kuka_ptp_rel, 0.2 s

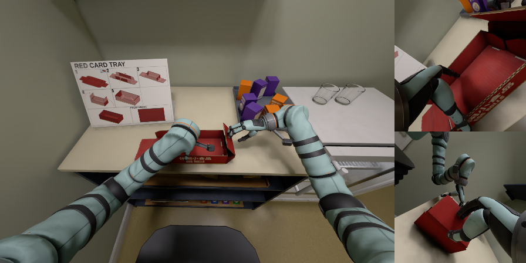R joints 34 36 -6 97 133 -100 -27, 464 -143 97, -1 52 -86, -1 86 52, 39, tips 13 13 105, 18 64 105, 3 65 106. L joints 45 13 -37 116 70 -148 113, 446 28 52, -8 0 -100, -100 0 8, 81, tips -7 17 97, 18 -90 104, -1 -132 82. Torso joints 234. Base. Head 1 42. Camera 147 -1 505, 65 1 -76, 2 -100 0

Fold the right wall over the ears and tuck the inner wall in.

R: PTP_REL {A1 0.16, A2 -3.54, A3 -0.82, A4 0.65, A5 -3.83, A6 1.07, A7 0.61}
R: GRIP(39.0)
R: SET_middle({middle_x 0.1, middle_y 1.2, middle_z 0.6})
L: PTP_REL {A1 0.03, A2 -0.11, A3 0.06, A4 0.04, A5 0.15, A6 -0.30, A7 0.16}
L: SET_middle({middle_x 1.5, middle_y 0.2, middle_z 0.1})
